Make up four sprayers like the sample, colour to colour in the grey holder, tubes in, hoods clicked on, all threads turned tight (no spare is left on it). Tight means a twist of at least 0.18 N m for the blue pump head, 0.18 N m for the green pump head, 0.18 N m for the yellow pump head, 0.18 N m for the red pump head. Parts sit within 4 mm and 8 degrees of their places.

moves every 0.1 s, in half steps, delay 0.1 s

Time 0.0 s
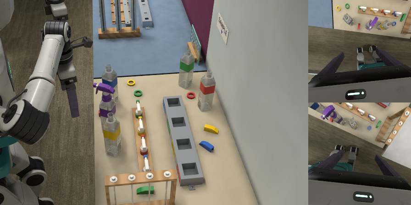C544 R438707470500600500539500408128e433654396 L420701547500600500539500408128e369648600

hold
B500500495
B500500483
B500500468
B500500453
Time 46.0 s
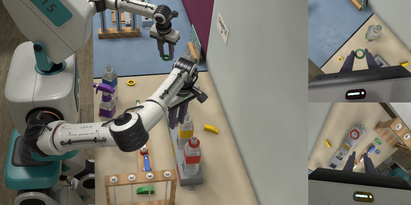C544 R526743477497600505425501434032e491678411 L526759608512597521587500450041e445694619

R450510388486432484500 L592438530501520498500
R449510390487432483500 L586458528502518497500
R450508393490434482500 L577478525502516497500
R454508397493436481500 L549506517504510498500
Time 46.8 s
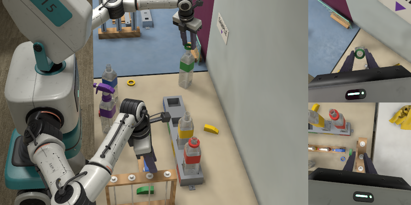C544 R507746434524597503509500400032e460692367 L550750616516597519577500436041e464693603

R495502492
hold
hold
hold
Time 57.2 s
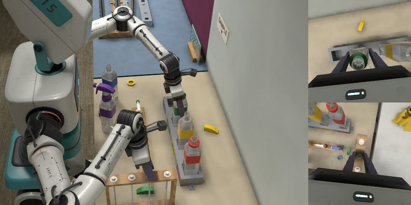C544 R506753432524597503513500401032e455698364 L538780536524597503513500401072e475700591

hold
R500500500500500500468
hold
hold
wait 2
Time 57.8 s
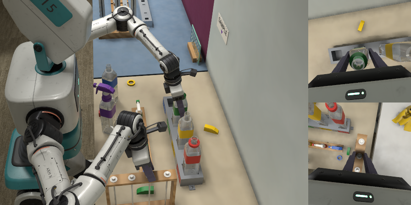C544 R506753432524597503513500401026e455698364 L538780536524597503513500401072e475700591

hold
hold
hold
R500474500 L500474500
R500442500 L500444500
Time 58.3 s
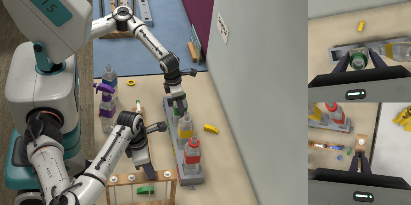C544 R506753432524597503513500401010e455698364 L538779536524597503513500401072e475699591

R500414500 L500418500
R500396500e509458515 L500410500
R500386500e512450519 L506430499500502500500
R500382500e514448523 L517462499498506499500
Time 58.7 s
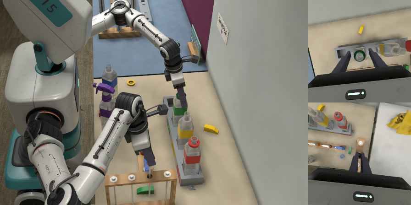C544 R506732432524597504513500401010e456692366 L539762536525597503513500401072e473693591

R502384501e513446527 L547494497496518495500
R502390501 L576518496495530492500
R502408501 L598540495492540490500e523542474
R503430502e504458524 L605558491490544489470
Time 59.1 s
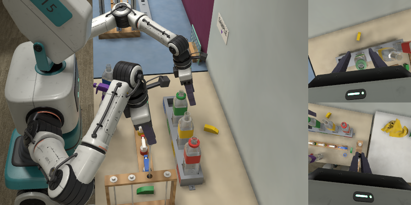C544 R506707432524597504514501401010e459681371 L551762535528596495495497400072e475694589

R516456515e507462526 L597578493491538487500
R535478531e519468533 L581594495492532490500
R557486552e527458550 L560606498495524492500
R572484569e536450567 L539608498497516493500
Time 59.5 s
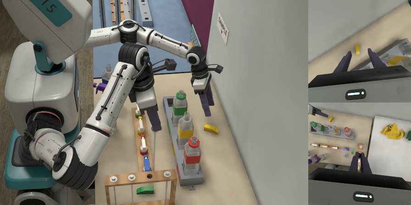C544 R511698437524597503513500401010e462672378 L570780534530593481468491406055e481708579

R579480578 L520588498
R584480581 L510562499499502497500
R585480582 L504532500
R585482582 L500512500
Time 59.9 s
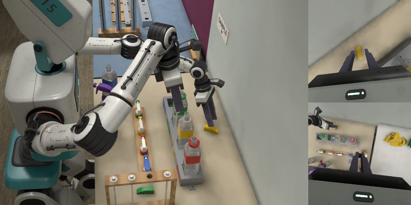C544 R528694455523597503513500401010e472663396 L574797534530593478462490408042e483721570

R578490575e539486600
R568502564e528494586
R547516542
R523526519
